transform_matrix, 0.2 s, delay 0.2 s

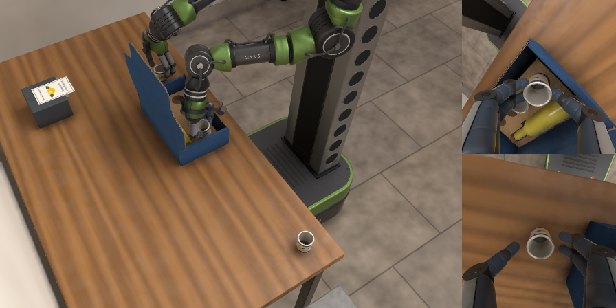R 445 -230 47, 0 0 -100, -26 97 0, 61, tips 0 -40 146, 12 39 146, -12 38 146. L 458 84 71, -20 -11 -97, 77 60 -22, 31, tips 0 24 145, 12 -24 146, -12 -25 146. Base. Camera 857 865 1099, -32 -51 -80, -85 53 1
right matrix: -0.965 -0.261 0.001 0.445 -0.261 0.965 -0.002 -0.230 0.000 -0.002 -1.000 0.047; gripper: 0.061; thumb: 0.000 -0.040 0.146; index: 0.012 0.039 0.146; middle: -0.012 0.038 0.146
left matrix: -0.612 0.766 -0.195 0.458 0.790 0.604 -0.107 0.084 0.036 -0.220 -0.975 0.071; gripper: 0.031; thumb: 0.000 0.024 0.145; index: 0.012 -0.024 0.146; middle: -0.012 -0.025 0.146
base: 0.000 0.000 0.000

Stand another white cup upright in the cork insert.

right matrix: -0.965 -0.261 0.003 0.445 -0.261 0.965 -0.002 -0.230 -0.002 -0.002 -1.000 0.047; gripper: 0.062; middle: -0.012 0.039 0.146
left matrix: -0.614 0.777 -0.135 0.461 0.789 0.610 -0.076 0.085 0.023 -0.153 -0.988 0.063; gripper: 0.016; thumb: 0.000 0.005 0.138; index: 0.012 -0.006 0.140; middle: -0.012 -0.006 0.140
